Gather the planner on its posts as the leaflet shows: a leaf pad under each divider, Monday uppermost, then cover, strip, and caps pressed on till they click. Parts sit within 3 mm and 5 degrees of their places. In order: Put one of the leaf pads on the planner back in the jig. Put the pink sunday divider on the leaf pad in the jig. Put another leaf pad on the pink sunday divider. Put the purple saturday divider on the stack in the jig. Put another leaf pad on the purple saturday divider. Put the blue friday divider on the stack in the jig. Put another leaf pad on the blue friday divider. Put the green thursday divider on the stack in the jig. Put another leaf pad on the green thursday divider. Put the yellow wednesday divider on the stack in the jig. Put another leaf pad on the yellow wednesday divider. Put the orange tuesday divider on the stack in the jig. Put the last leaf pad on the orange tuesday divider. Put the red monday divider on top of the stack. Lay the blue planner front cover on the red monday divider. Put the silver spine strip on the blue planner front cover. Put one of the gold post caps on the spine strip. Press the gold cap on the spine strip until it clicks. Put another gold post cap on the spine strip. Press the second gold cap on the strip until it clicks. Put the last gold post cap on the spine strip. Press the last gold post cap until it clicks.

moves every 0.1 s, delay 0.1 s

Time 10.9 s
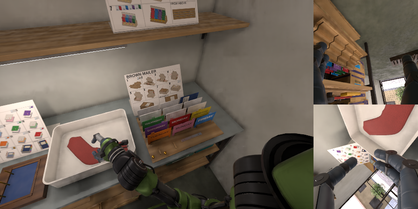C546 R431628318424553537523575438030t500476645i512523647m488523647e546658261 L401766238450587495483484403126t500575645i512426647m488426647e449655205 E486546

E565521
hold
hold
hold
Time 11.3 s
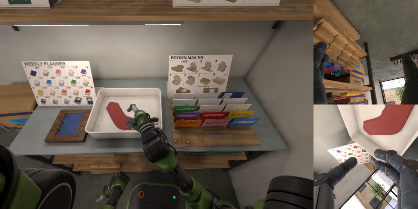C552 R466628332441553561500575434030t500476645i512523647m488523647e554658239 L410765268452587512450484415126t500575645i512426647m488426647e444654220 E505552

hold
hold
hold
R500500499496502497500
R498501499491503493500
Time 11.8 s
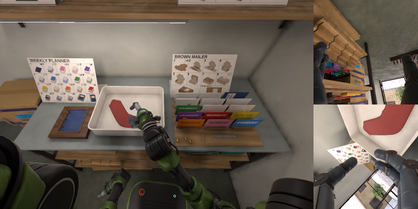C553 R469628333443553562498575434030t500476645i512523647m488523647e555658237 L412765270452587514448484416126t500575645i512426647m488426647e444654222 E506553

R496502498486504490500
R493505496482505488500
R491508494481506487500
R490510492480506486500
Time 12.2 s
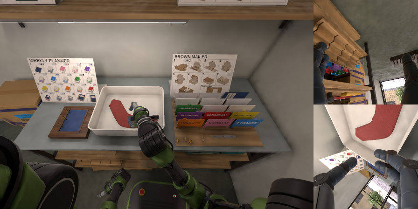C553 R468629332453569555502564423030t500476645i512523647m488523647e547657243 L411765270452587514448484416126t500575645i512426647m488426647e444654222 E506553

R488513491480506486500
R487515490480506486500
R485517490480506486500
R484518490480506486500
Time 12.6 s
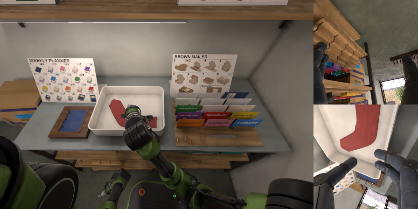C553 R464635329468586540505544410030t500476645i512523647m488523647e535654252 L412765270452587514448484416126t500575645i512426647m488426647e444654222 E506553

R483519489480506486500
R484520489480506487500
R486522491481505487500
R488523493481505487500
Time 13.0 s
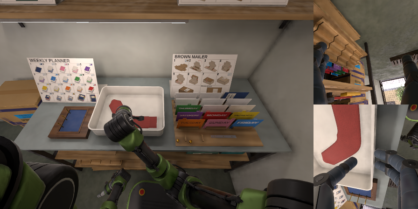C553 R459642325485597521503521402030t500476645i512523647m488523647e523649259 L412765270452587514448484416126t500575645i512426647m488426647e444654222 E506553

R492522495483505489500
R495518497486504491500
R499512498
R500505499496501497500
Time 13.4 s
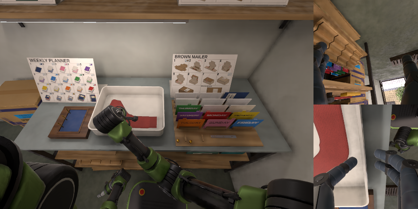C553 R456649323498600502500502400030t500476645i512523647m488523647e516644264 L412765270452587514448484416126t500575645i512426647m488426647e444654221 E506553

R501501499
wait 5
R501499498
hold
hold
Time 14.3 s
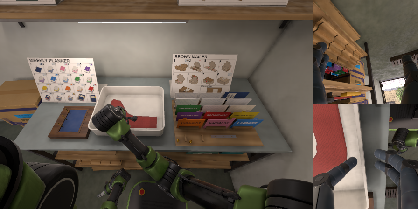C553 R456650323500600500499500400030t500476645i512523647m488523647e515643265 L412765270452587514448484416126t500575645i512426647m488426647e444654221 E506553

hold
R502504504
R503509509
R503518509
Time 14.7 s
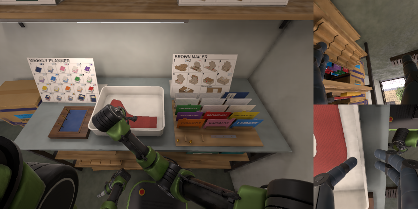C553 R456651324500600500499500400030t500476645i512523647m488523647e515643265 L412765270452587514448484416126t500575645i512426647m488426647e444654222 E506553

R503523505
R502524501
R501521499
R501513499
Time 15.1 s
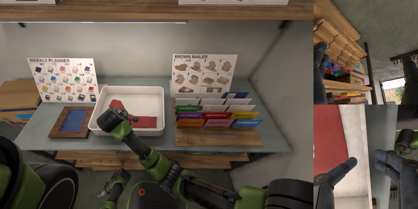C553 R457658326500600500499500400030t500476645i512523647m488523647e517645264 L412765270452587514448484416126t500575645i512426647m488426647e444654221 E506553

hold
R501501499
hold
hold
Rt500504500i500495500m500495500
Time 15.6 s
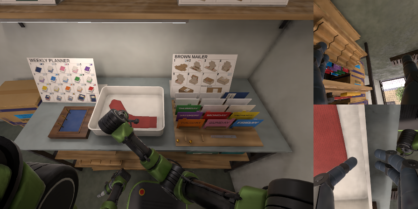C553 R457661326500600500499500400030t500476645i512523647m488523647e518646263 L412765270452587514448484416126t500575645i512426647m488426647e444654221 E506553

hold
Rt500504500i500495500m500495500
Rt500504501i500495500m500495500
Rt500504501i500495500m500495500
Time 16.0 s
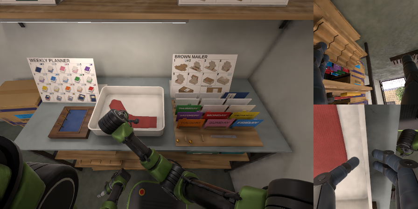C553 R457661326500600500499500400020t500480645i512518647m488518647e518646263 L412765270452587514448484416126t500575645i512426647m488426647e444654221 E506553

Rt500505500i500495500m500495500
Rt500506500i500495500m500495500
Rt500506500i500495500m500495500
Rt500505500i500495500m500495500
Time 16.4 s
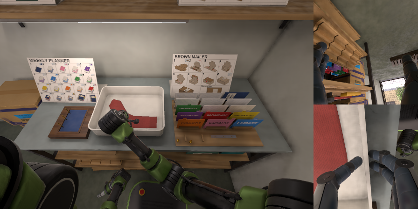C553 R457661326500600500499500400008t500487646i512512647m488512647e518646263 L412765270452587514448484416126t500575645i512426647m488426647e444654221 E506553

Rt500506500i500494500m500494500
Rt500506500i500494500m500494500
Rt500505497i500497498m500497498
Rt500513492i500490494m500490494
